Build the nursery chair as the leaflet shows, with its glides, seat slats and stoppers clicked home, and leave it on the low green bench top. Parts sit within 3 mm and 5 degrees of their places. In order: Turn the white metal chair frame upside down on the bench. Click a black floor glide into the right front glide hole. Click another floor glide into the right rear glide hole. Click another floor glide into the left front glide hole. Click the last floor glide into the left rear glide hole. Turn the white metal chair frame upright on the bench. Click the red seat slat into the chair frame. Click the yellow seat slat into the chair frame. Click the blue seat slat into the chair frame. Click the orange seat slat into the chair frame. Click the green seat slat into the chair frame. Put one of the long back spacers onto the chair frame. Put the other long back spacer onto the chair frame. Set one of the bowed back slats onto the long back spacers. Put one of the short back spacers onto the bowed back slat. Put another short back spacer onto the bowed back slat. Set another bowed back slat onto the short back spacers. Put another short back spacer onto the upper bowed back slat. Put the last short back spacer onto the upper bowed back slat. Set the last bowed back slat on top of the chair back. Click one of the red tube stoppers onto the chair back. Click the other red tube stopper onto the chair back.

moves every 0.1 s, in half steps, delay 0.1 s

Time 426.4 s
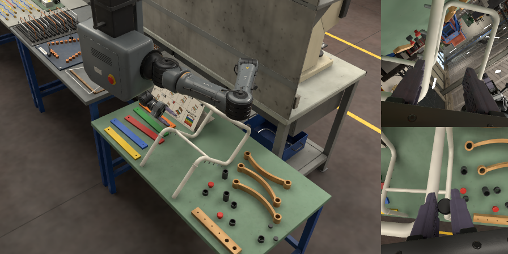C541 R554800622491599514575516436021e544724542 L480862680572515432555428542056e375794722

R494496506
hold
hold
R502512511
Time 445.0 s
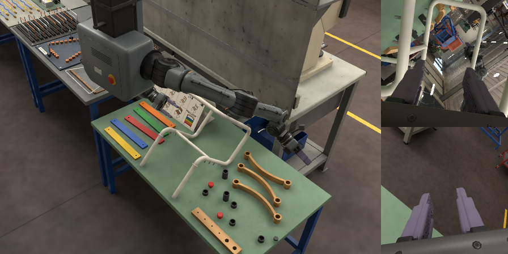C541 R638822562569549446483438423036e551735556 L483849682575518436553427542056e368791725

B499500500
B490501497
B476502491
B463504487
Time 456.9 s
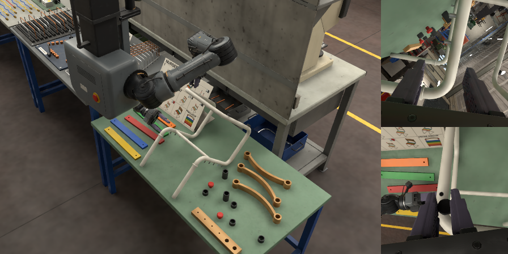C541 R508799677491599514576516437021e532702600 L471864667572518433555427539056e358806715

hold
R498502503
R500512512
R503520521
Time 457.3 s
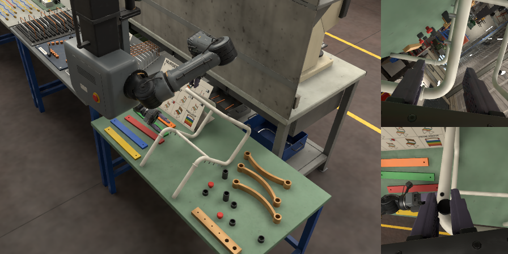C541 R508800678491599515576516436021e532703601 L471864667572518433555427539056e358806715

R504524524
R505520522e495508523
R502514511e497502512
R499506502
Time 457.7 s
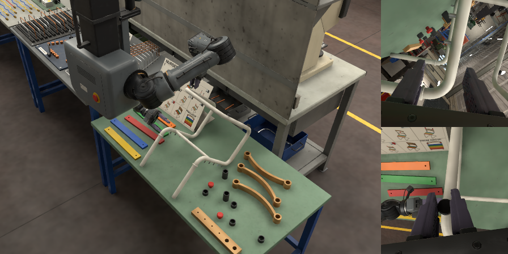C541 R509804682491599514576516436021e531705606 L471864667572518433555427539056e358806715

R495506497
R493510493
R493512493
R491512492
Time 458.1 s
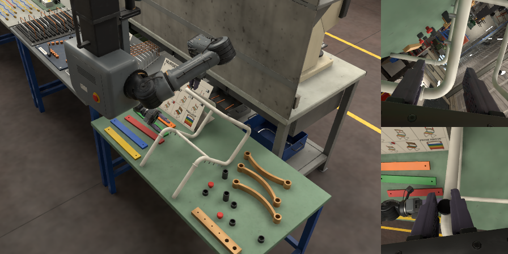C541 R508805682492599515575516436021e532705605 L472864667572518433555426539056e358806715

R487516491
R483520489
hold
hold
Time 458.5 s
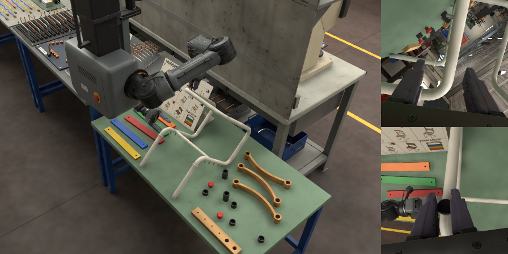C541 R507807680492599515575516436021e532706605 L472864667572518433555426539056e358806715

R494506498
hold
hold
R492508497
R491510496
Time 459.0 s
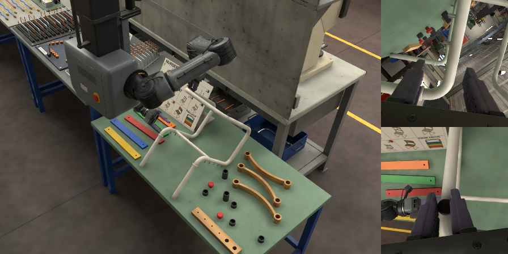C541 R507807680492599515575516436021e532706605 L472864667572518433555426539056e358806715

hold
hold
hold
R494504501
R498500503
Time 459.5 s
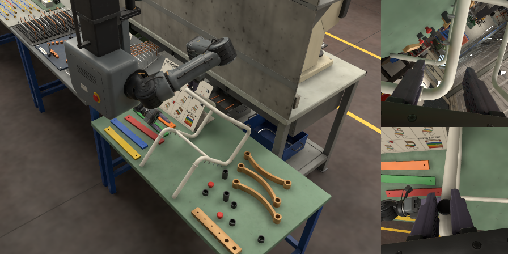C541 R507807680492599515575516436021e532706605 L472864667572518433555426539056e358806715

R500498504
hold
hold
R500498504502500501515
hold
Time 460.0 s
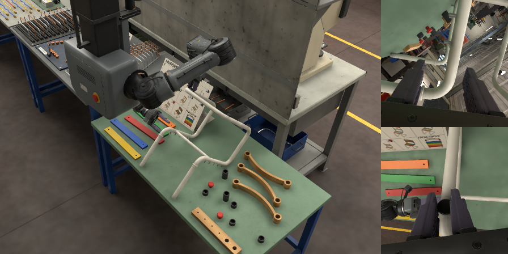C541 R507807680491599514575516436021e532706605 L471864667572518433555427539056e358806715

hold
hold
hold
hold
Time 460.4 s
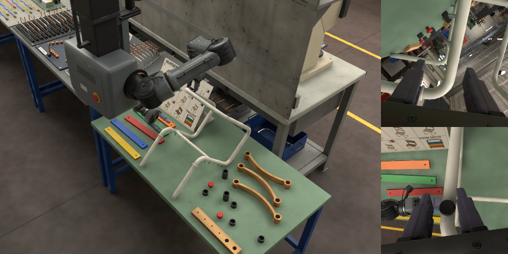C541 R507807681491598515575516436036e532706605 L471864667572518433555427539056e358806715

hold
hold
R504476498 L516504508496500502500
R511458498502500501520 L535512516493500503500
R531476508508504503500 L552522519
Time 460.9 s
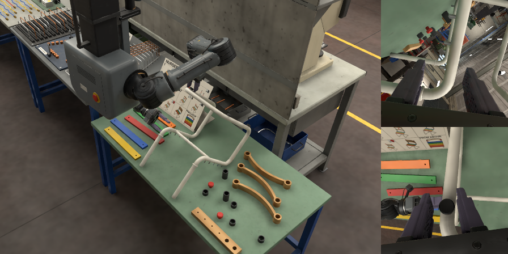C541 R507803681491598515575517436036e532704603 L473865668572518432556428541056e362807714

R549512520517506504500 L557532515500502500500
R566546523523510505500e527546470 L549528505503504499500
R581564521525512506500e530558465 L535518497506504499500
R596566510526512505500e531560451 L518508495
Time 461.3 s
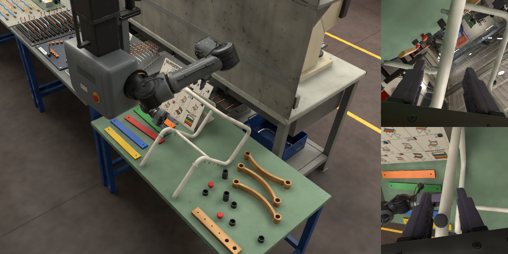C541 R519808685489595528571527435050e537713596 L485870670570517431557427539056e375809713

R605554496525512502500e530568438
R611540483523512501500e526568426
R611528472523510501500
R612514463523508498500
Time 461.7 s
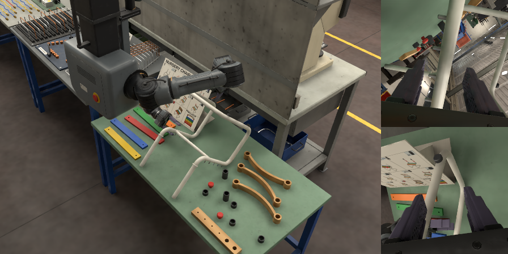C541 R542819683490589545565540435056e543726581 L486871670570518431557427538056e376809713

R610506454523506498500e505542422
R605498448524502496500e500538419
R603492440525498495500
R596482436524494492500
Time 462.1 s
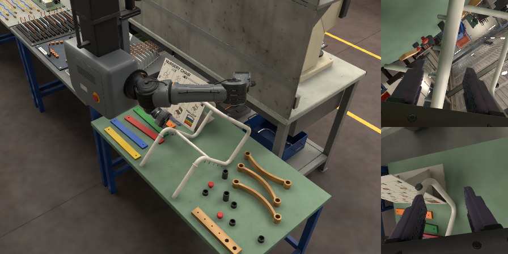C541 R566819672493579561564550442056e543733564 L486871670570518431557427538056e376809713

R591476432526492488500
R585472426529488485500
R576468418530484483500
R565462414531478477500
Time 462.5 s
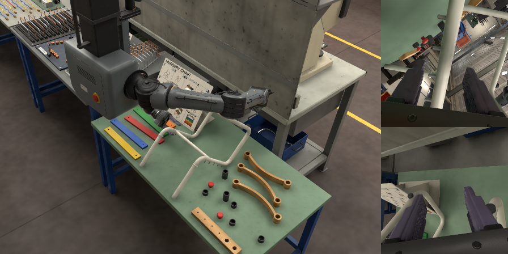C541 R586814657495566575573554458056e540737550 L486871670570518431557427538056e376809713

R557460411531474470500
R545462408529470466500
R531466408527466462500
R516474415526464460500
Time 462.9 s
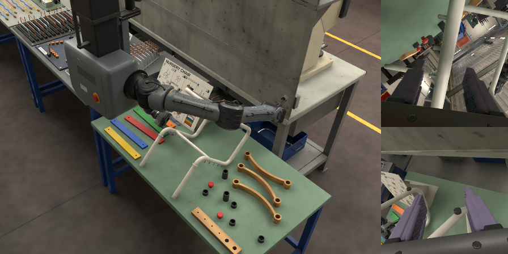C541 R597805636490549587590541487056e536740540 L486871670570518431557427538056e376809713

R507480426523462457500
R496490436520462458500
R489498443517462459500
R483510453515460458500
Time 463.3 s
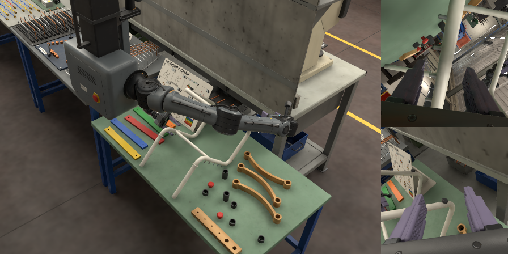C541 R598802620479539590598509519056e534741538 L486871670570518431557427538056e376809713

R476520463515458458500
R468536472516458460500
R461550482515458462500
R450568492518458464500
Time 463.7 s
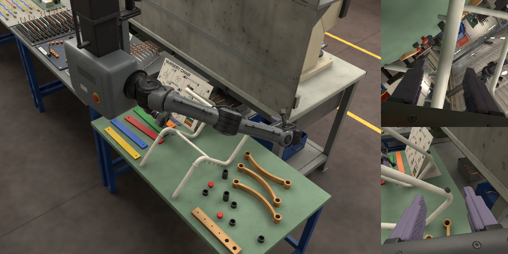C541 R592808612464538585584475547056e536746542 L486871670570518431557427538056e376809713

R442582498522460466500
R435594501520466472500
R431596503519474481500
R428596504519480486500
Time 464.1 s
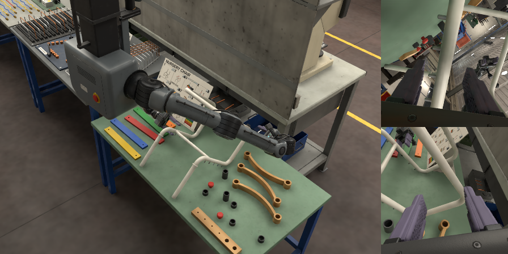C541 R579826612449536578560449562056e536759547 L486871670570518431557427538056e376809713

R426594500519484489500
R424590496517490492500
R422588492515496495500
R422584488514500497500e467564496
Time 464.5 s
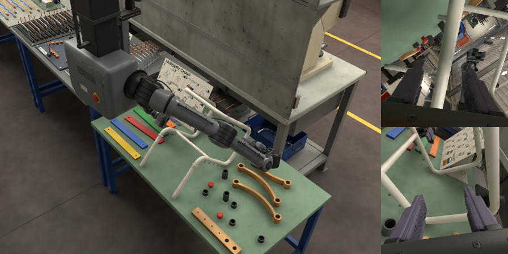C541 R562847611444529577549436560056e531772547 L486871670570518431557427538056e376809713

R419582486514500497500e459572497
R420578487514500497500e454574501
R429570488513502499500e451574506
R445554489510502499500
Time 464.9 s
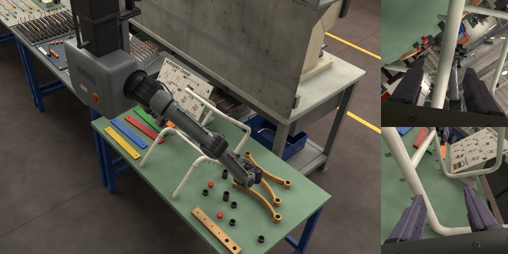C541 R545864609444522580547429553056e522788548 L486871670570518431557427538056e376809713

R462538492507500500500
R483518496
L502500501
R502500501
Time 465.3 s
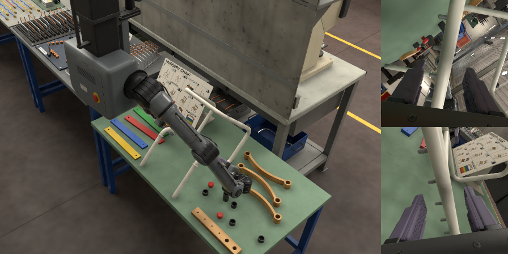C541 R538871607444518581547427549056e518794549 L486871670570518431557427538056e376809713

R500500500
R498502503 L502502497
R489504517 L515504484
R481506533 L530506472502500501500
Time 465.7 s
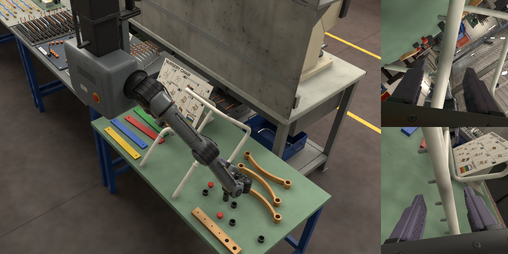C541 R537872608445519581547427549056e518794549 L486871669570518431557427538056e377809712

R478506538 L535508468
R478506534 L530508472
R484504521 L518504483
hold
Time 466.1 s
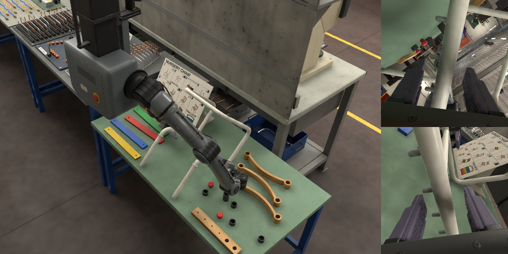C541 R533873615444519581547427549056e519793552 L493873663570519431557427538056e383811709

hold
R500500500500500500460 L499500502501500498460
R500500500500500500460 L500500500500500500460
R500500500500500500460 L500500500500500500460
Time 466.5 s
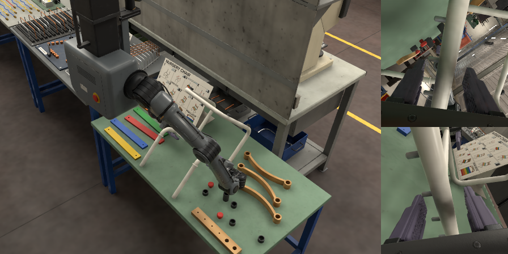C541 R532873616444519581547427549056e519793552 L493873662570519431557427538056e383811709

hold
R500500500500500500460 L500500500500500500460
R500500500500500500468 L500500500500500500465
hold
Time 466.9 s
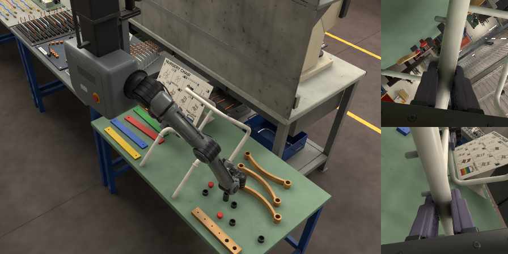C541 R533873616445519581547427549022e519793552 L493873663570519431557427538022e383811709

hold
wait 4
R499480502497500505500 L498478499497500505500
R497458501491500511500 L498458499491500511500
R504450500486500517500 L504450498485500516500
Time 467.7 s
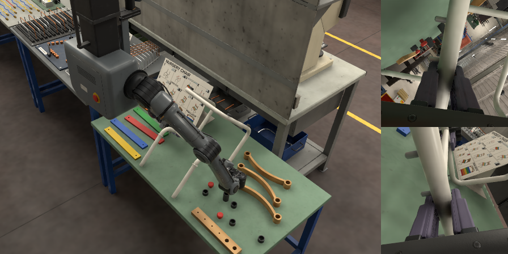C541 R531871616444519581551431551022e523788550 L492871662569520431560431540022e381811710

R509452501484498521500 L507454497483500520500
R503458499482498524500 L502460497481500521500
R498464499480498523500 L495462497479500522500
R495466497480498523500 L493464496480500523500
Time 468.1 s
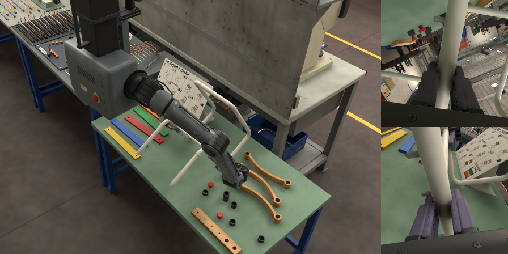C541 R532862615440521577562451561023e529777548 L492862662566521428571450550023e379810712

R495468497482498524500 L496466495480500523500
R495472497482498524500 L498470496479500522500
R496470495480498523500 L494470494480500520500
R495468497481498521500 L493468493480500520500
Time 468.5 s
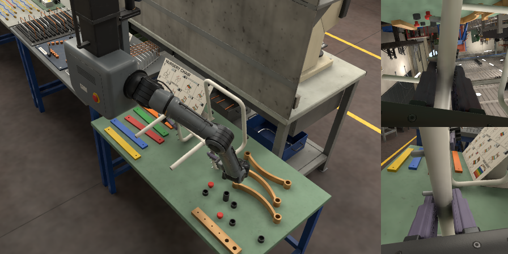C541 R530856614435520573569476568026e532769546 L490856661562521424578476557026e377809712

R493468496481498521500 L491468492480500523500
R490466494480498523500 L489466491480500523500
R490462494480498523500 L489466491479500522500
R490460494480498523500 L489460491479500522500
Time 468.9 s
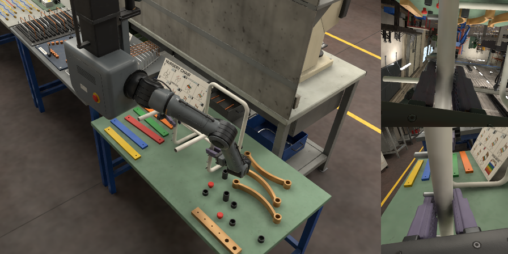C541 R527849613431520569571503570025e534762544 L487849659559520421580502560025e375810712

R492456495479498525500 L488454492479500522500
R490452494479498525500 L488452492479500522500
R490452494480498523500 L489452491479502522500
R490452494480498523500 L488452490479502522500
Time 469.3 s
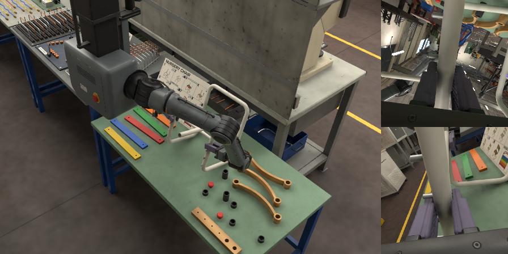C541 R525840611426517565567530568023e535753541 L484840657555517419576529558024e372810712

R490456494480498523500e494470477 L488454490479500522500
R490460494482498524500e491478473 L488460490479500522500
R490462494482498524500e491484477 L489464491479502522500
R492466495480498523500 L491466492479502522500
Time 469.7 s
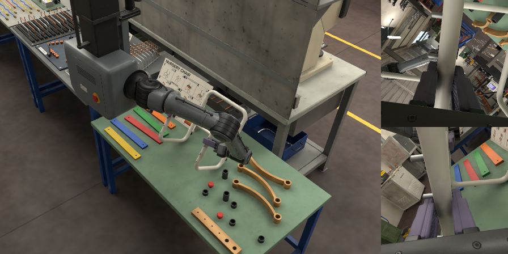C541 R522831609423513562558555560024e533748536 L481831655553513416567555551024e370811710

R493470496480498523500 L490470494480500520500
R492476495482498524500 L488476492480500520500
R491482496482498524500 L490480494479500522500
R492484495480498523500 L491484492477500521500
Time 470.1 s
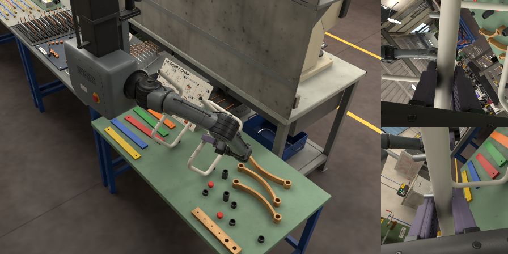C541 R519826608420508560544576549025e532747534 L478826653552508415553575539025e368812708

R493488496481498521500e496512495 L493488493478500519500
R495492497480498523500e497516498 L493492493480500520500
R495494497479500525500e497512498 L494494494479502522500
R495500497480500523500 L496498495476500523500
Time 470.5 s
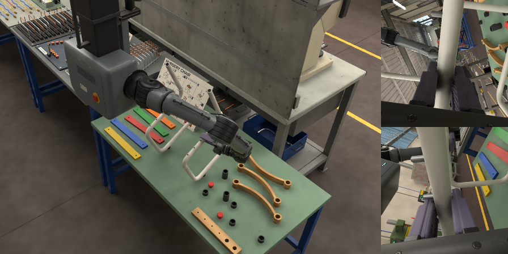C541 R517825607419503558527590534023e531750534 L476824652551503414537590525023e366814705

R497502498480498523500 L496502495476500523500
R496506500479498525500 L496506495476500523500
R497510501480500523500 L497510498476500523500
R499514502481500521500 L498514496479500522500
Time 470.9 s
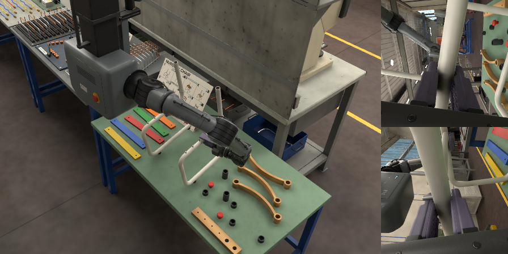C541 R516826606418497558508598516022e531754535 L474826651552497414518598507023e365815701

R500516500483498520500 L499516497481500519500
R502516501490500512500 L501518498488500511500
R500518500497500505500 L503518499495500504500
R502518501 L503516499
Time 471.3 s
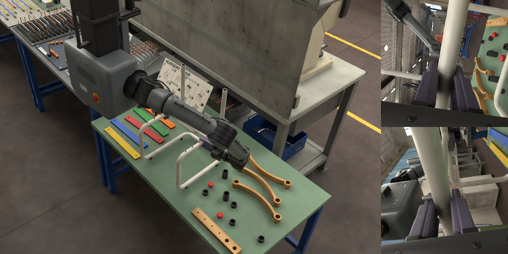C541 R516831606419493558495600505022e532759537 L474830650553493415505600494022e365816699

R502516501 L503516499
R502508501 L503508499
hold
hold
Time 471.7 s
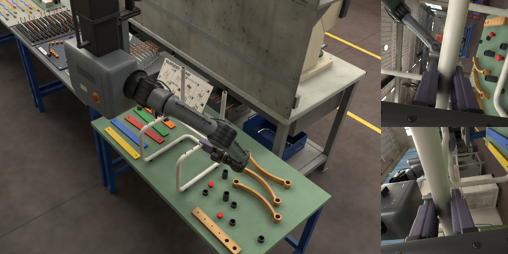C541 R516833606419493558495600505022e532760539 L474833651553493415505600495022e366816699

R502504501500500500534 L503502499500500500534
hold
hold
hold
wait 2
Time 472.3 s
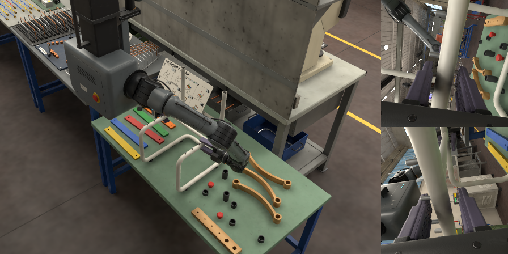C541 R516834606419493558495600505055e532761539 L474834650553493415505600495049e366816699

hold
hold
hold
hold
R520500484 L488502519
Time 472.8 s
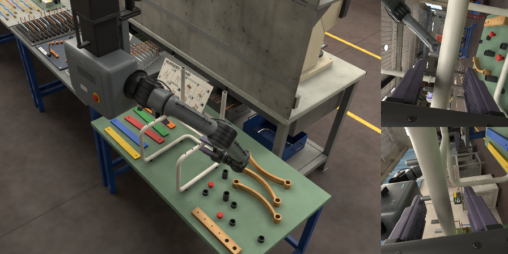C541 R516834606419493558495600505056e532761539 L474834651553493415505600495056e366816699

R541500469500502500500 L475502539
R557486463497506498500 L470504547504496505500
R563468457493512496500 L472508544510490511500
R567446451490520494500 L475514536516482520500
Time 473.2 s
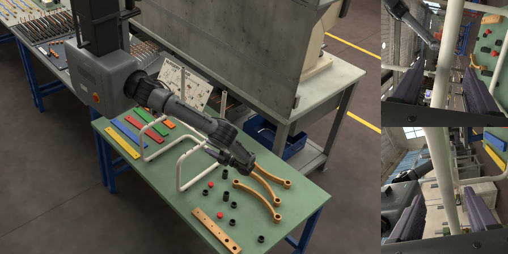C541 R528831599421496562497600503056e532757537 L468835660556498417501600499056e359814702

R568430446488528492500 L475516531519474529500
R568422446487532491500 L478518531522466533500
R566422445485532490500 L478522534522462536500
R566422445486534489500 L481524533518460538500
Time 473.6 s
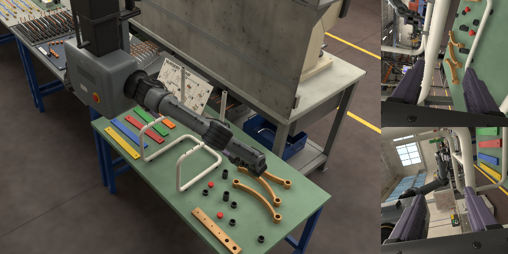C541 R543815587438508578504600492056e522744520 L463839667571526435476596512056e342810698

R565422440484538487500 L482524531515458536500
R563424436481544488500 L484526528511456535500
R560428429480548487500e402460430 L485530526508454536500
R557436427481550485500e398468444 L487532525506454535500
